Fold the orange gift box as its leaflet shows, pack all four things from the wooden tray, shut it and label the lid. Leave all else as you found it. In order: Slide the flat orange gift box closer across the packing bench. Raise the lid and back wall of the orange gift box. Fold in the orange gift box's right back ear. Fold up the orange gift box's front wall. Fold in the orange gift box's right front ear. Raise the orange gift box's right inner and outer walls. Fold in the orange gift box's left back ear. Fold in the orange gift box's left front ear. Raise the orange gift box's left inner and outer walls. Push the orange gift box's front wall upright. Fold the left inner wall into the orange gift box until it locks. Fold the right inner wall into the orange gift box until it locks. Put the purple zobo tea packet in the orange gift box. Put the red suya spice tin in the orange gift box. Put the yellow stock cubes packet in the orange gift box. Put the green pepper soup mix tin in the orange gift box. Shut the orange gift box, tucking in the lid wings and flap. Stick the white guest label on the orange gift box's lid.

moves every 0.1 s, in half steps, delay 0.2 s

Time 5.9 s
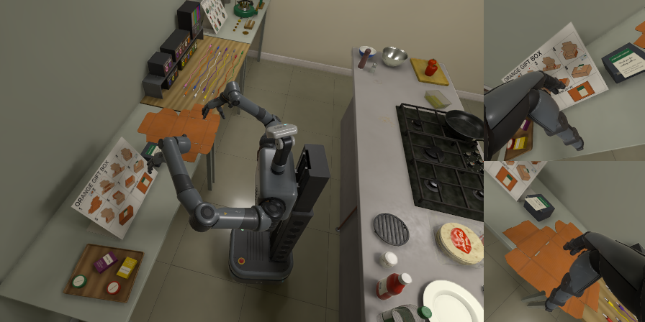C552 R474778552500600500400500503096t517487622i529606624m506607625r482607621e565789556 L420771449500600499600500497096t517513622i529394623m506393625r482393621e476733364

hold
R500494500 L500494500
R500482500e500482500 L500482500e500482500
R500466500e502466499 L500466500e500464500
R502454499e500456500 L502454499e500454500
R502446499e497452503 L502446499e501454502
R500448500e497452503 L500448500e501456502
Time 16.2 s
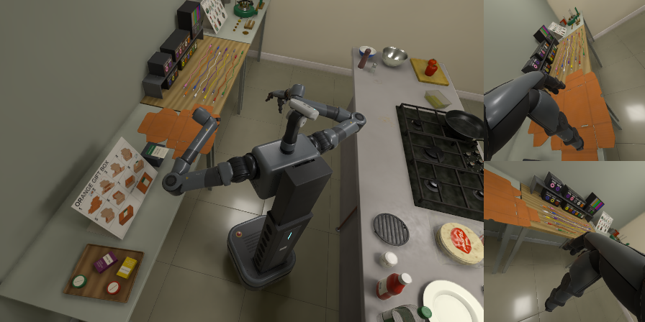C552 R570769576491599511440486578096t517487622i529606623m506607625r482607621e668743517 L464769531498599514513514402096t517513622i529394623m506393625r482393621e439759417

B500500429
B500500433
B500500437
R497500500 B500500442
R497500500502500499500 B500500447
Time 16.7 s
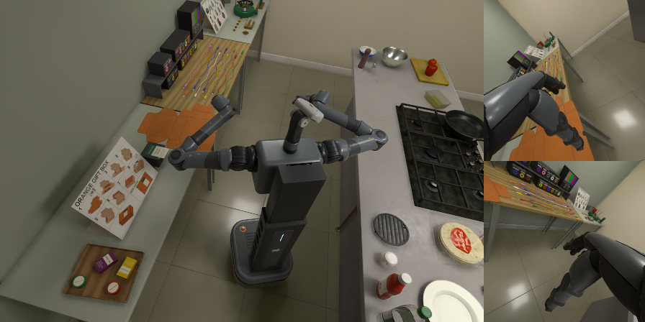C552 R608769570494599513463486592096t517487622i529606623m506607625r482607621e687743486 L494769555502599514487514402096t517513622i529394623m506393625r482393621e439759453

L499500498 B500500453
B500500458
B500500464
B500500470
B500500476
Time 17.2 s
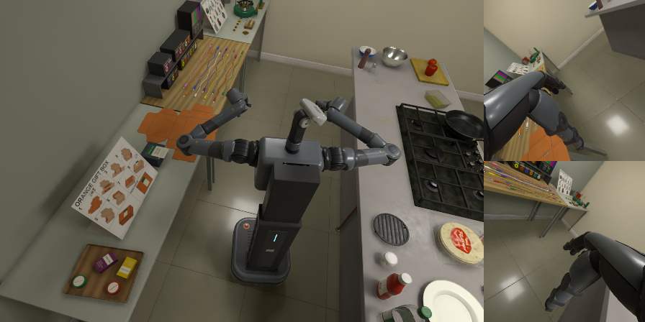C552 R632769560497599514480486597096t517487622i529606623m506607625r482607621e695743462 L518769566504599513469514406096t517513622i529394623m506393625r482393621e445759477

R498500501 L497500500 B500500483
R496498501 B500500489
L497500500
B504500499
R500500500 B512500501
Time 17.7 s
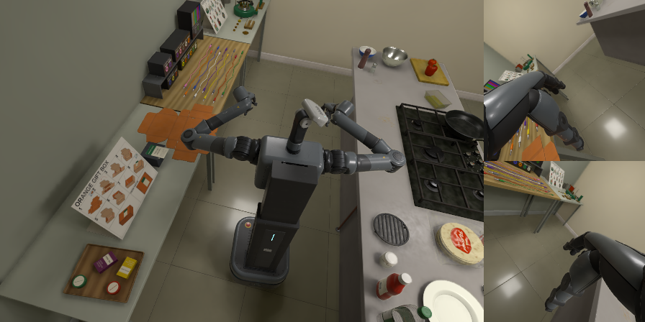C552 R640769555498599514487486598096t517487622i529606623m506607625r482607621e697743452 L527769569505599513462514409096t517513622i529394623m506393625r482393621e449759487

B522500501
B531500501
B539500500
B547500500
B554500500
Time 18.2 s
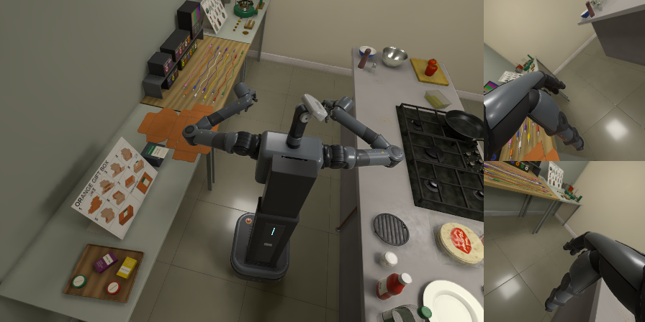C552 R642769566498599514487486598096t517487622i529606623m506607625r482607621e698743460 L528769579505599513462514409096t517513622i529394623m506393625r482393621e450759496

B559500501
B563500501
B567500501
B569500501
L500500500 B569500501
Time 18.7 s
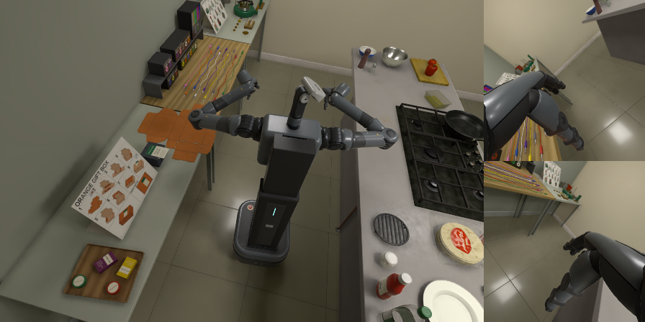C552 R646769597498599514487486598096t517487622i529606623m506607625r482607621e702743490 L532769611505599513462514408096t517513622i529394623m506393625r482393621e454759525

B568500500
B566500500
B562500500
B558500501
B552500501
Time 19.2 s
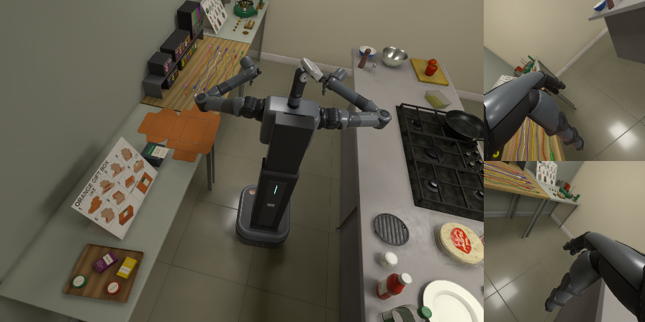C552 R650769634498599514487486598096t517487622i529606623m506607625r482607621e706743527 L537770648505599513462514408096t517513622i529394623m506393625r482393621e459759562

B545500500
B537500500
B529500500
B520500500
B511500500
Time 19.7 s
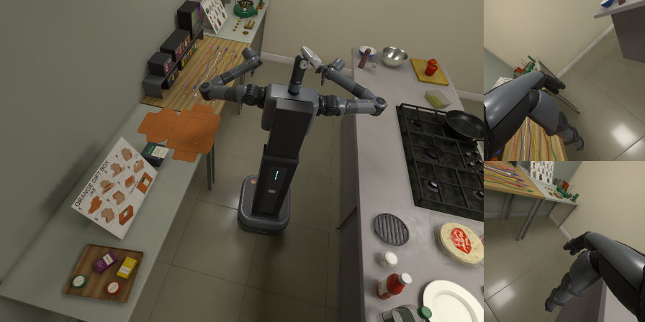C552 R653769660498599514487486598096t517487622i529606623m506607625r482607621e710743554 L539770673505599513463514408096t517513622i529394623m506393625r482393621e462759588

B503500502
B500500507
B499500514
B500500523
R498502504 L497502503 B500500530
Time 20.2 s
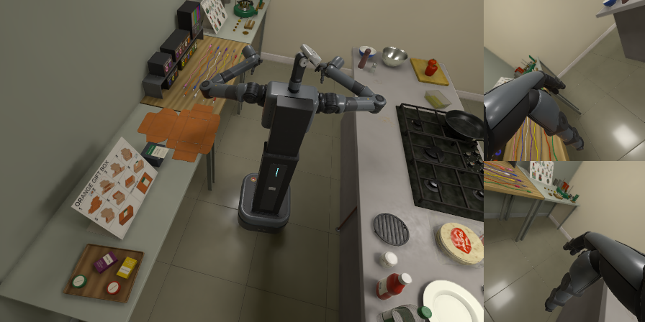C552 R652769664498599514486486598096t517487622i529606623m506607625r482607621e710743561 L538769676505599513464514408096t517513622i529394623m506393625r482393621e463759593

B500500537
B500500543
R497498497 B500500550
B500500556
L497500500 B500500561
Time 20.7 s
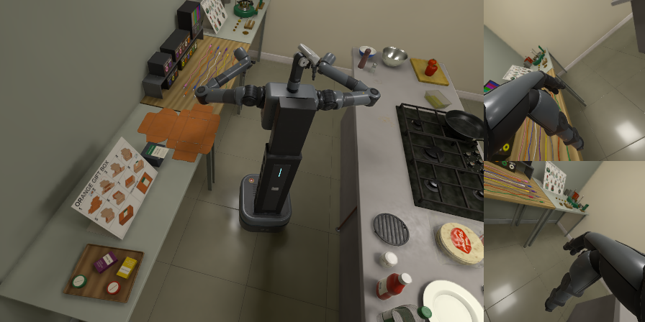C552 R635769672496599514473486595096t517487622i529606623m506607625r482607621e707743576 L521769669503599514476514404096t517513622i529394623m506393625r482393621e457759579

R498500501 B500500565
B500500570
B500500574
R499498498500498500500 B500500578
B500500581
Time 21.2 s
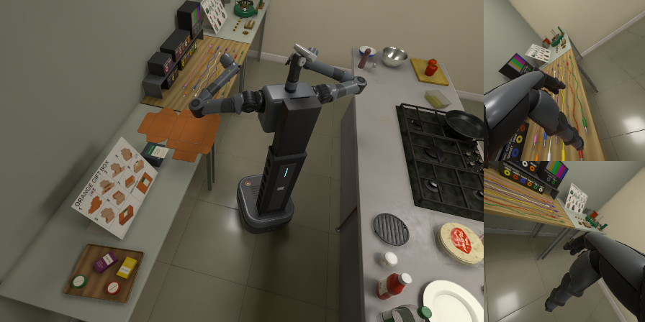C552 R602769682493599512451486586096t517487622i529606623m506607625r482607621e695743605 L491769651500599514500514401096t517513622i529394623m506393625r482393621e452759549

B500500583
R500500500 B500500584
B500500585
B500500584
B500500584
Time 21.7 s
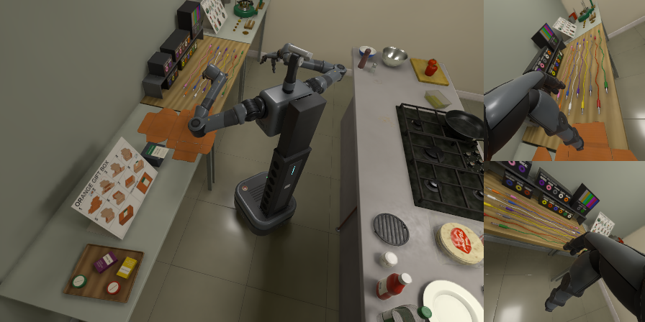C552 R558769681490599509426486566096t517487622i529606623m506607625r482607621e671743636 L462769618496599513530514406096t517513622i529394623m506393625r482393621e455759510

B500500583
B500500581
B500500578
B500500574
B500500570
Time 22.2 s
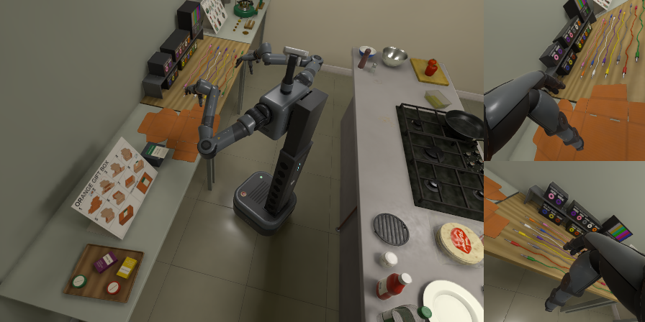C552 R516769668487599506410486540096t517487622i529606623m506607625r482607621e637743659 L444769578492599512557514419096t517513622i529394623m506393625r482393621e471759472

B500500565
B500500561
B500500555
R501500502 B500500549
L501500502 B500500542
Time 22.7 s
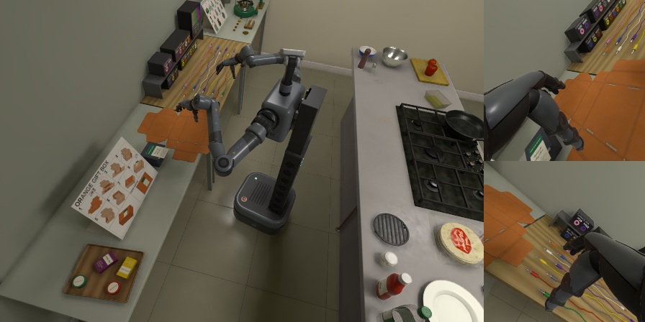C552 R486769647486599503402486517096t517487622i529606623m506607625r482607621e604743670 L439769543489599509576514436096t517513622i529394623m506393625r482393621e492759446

B500500535
R501500502 B500500528
B500500521
R503500500500502500500 L501498502 B500500514
R503500503 L500498503 B500500507
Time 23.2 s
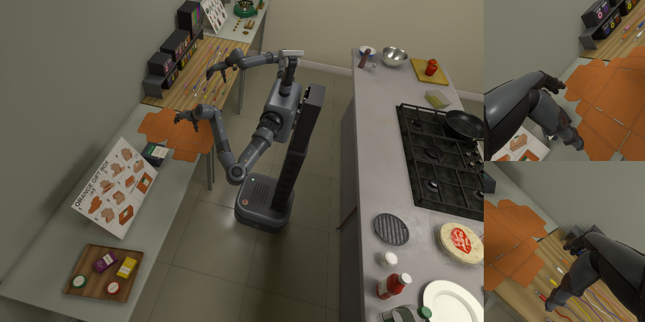C552 R472769633486599501401486502096t517487622i529606623m506607625r482607621e583743672 L440769522488599507584514448096t517513622i529394623m506393625r482393621e509759433

L500500503
hold
R500500500
hold
hold
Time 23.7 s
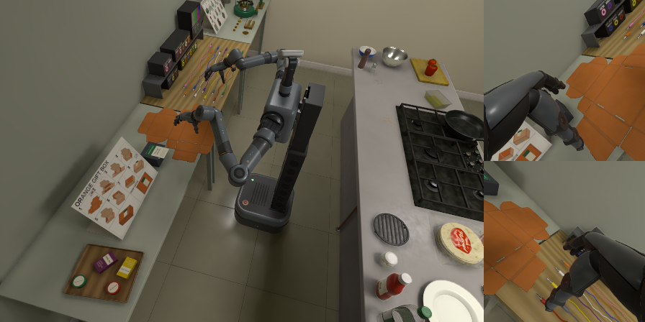C552 R471769632486599501401486502096t517487622i529606623m506607625r482607621e581743672 L440769521488599507585514449096t517513622i529394623m506393625r482393621e510759432

R475514498 L481514503500498500500
R445530494500498503500 L460528505501496502500
R416546490500494503500 L440542509503496503500
R399558486500494503500 L427554510503496503500
R391560482501494504500 L420560510501494504500
R391560482501492504500 L418560509501492504500
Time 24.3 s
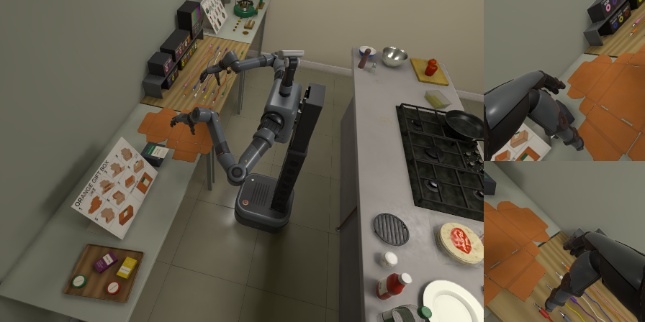C552 R460775631485599500401485500096t517487622i529606623m506607625r482607621e571751671 L433775522487599508586515451096t517513622i529394623m506393625r482393621e507762435

R392560484500492506500 L418560509501492504500
R391562485500494506500 L417560510504494505500
R392562487500494506500 L418560512504494505500
R397558487500494506500 L424556509501494504500
R414548489500496506500 L438546508501494504500
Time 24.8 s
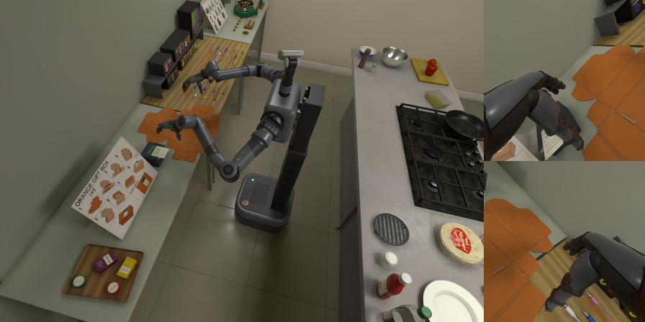C552 R430791626483598499402482493096t517487622i529606623m506607625r482607621e546765661 L411791525484598508588518456096t517513622i529394623m506393625r482393621e499770445

R435536492 L455532506
R466518497501500504500 L477516504
R490506501 L493504501500498503500
hold
hold
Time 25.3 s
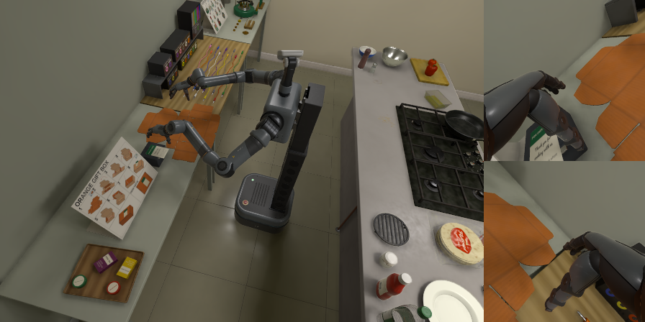C552 R410802623480598498403480490096t517487622i529606623m506607625r482607621e530768649 L396802528482598508589520459096t517513622i529394623m506393625r482393621e494774455

hold
hold
L499500498
hold
hold
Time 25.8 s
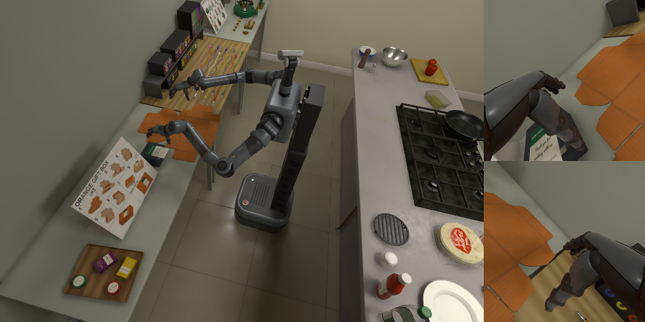C552 R410802623479598498403479490096t517487622i529606623m506607625r482607621e531769649 L396802528481598508589521460096t517513622i529394623m506393625r482393621e494775455

hold
R500522500 L501522502498506501500
R502546499 L502548506496510501500
R502564499 L505566509496512501500
R502568499 L504568507496512501500
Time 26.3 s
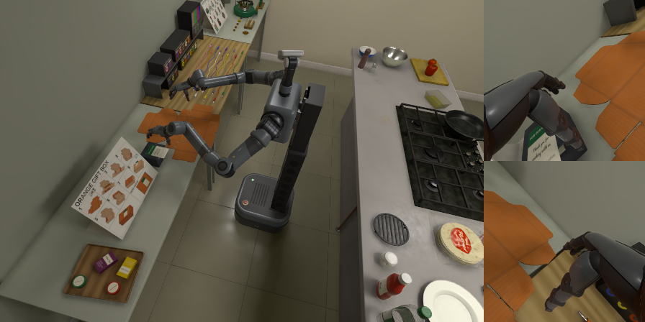C552 R410805623479598498403479490096t517487622i529606623m506607625r482607621e531769649 L396805528480598508588521457096t517513622i529394623m506393625r482393621e494775455

R502556499 L505556506496510501500
R502538499 L503538503494504502500
R500524500 L501530502494502502500
R500520500 L501522502496502501500
R500514500 L501512502
